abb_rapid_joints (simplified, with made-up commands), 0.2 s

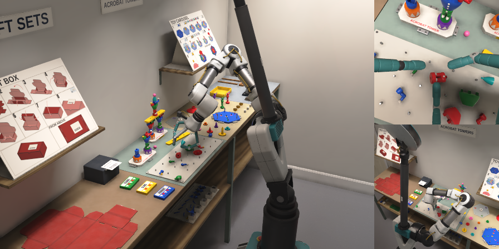R joints 150 28 -113 128 -99 67 22, 552 -15 59, 57 8 -82, -13 -97 -18, 43, tips 0 -28 167, 24 14 167, -24 14 167. Torso joints 128. Camera -229 1682 1002, 35 -84 -40, -92 -39 0
MoveAbsJ [150.4,28.3,-112.8,128.0,-98.5,66.8,22.4], v10, fine, tool0;
g_MoveTo 43.0;
Set_thumb [0.0,-27.8,167.0];
Set_index [24.3,13.9,167.4];
Set_middle [-24.2,13.8,167.5];
Set_torso [127.9];

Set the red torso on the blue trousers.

MoveAbsJ [149.0,34.4,-112.8,126.8,-90.6,65.3,0.9], v150, fine, tool0;
g_MoveTo 42.7;
Set_thumb [0.0,-27.9,167.0];
Set_index [24.4,13.9,167.3];
Set_middle [-24.3,13.8,167.4];
